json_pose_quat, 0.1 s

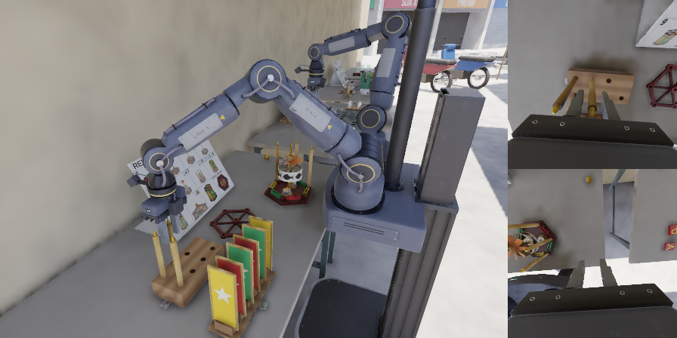R 340 -350 1148, 0 -1 -100, 0 -100 1, 28. L 482 527 979, 0 0 -100, -1 -100 0, 32. Base. Camera 8 988 1460, 40 -81 -43, -90 -43 -2
{"right": {"position": [0.340, -0.350, 1.148], "rotation": [0.003, 1.000, 0.000, 0.001], "gripper": 0.028}, "left": {"position": [0.482, 0.527, 0.979], "rotation": [0.000, -1.000, 0.005, 0.000], "gripper": 0.032}, "base": [0.000, 0.000, 0.000]}

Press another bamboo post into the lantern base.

{"left": {"gripper": 0.000}}
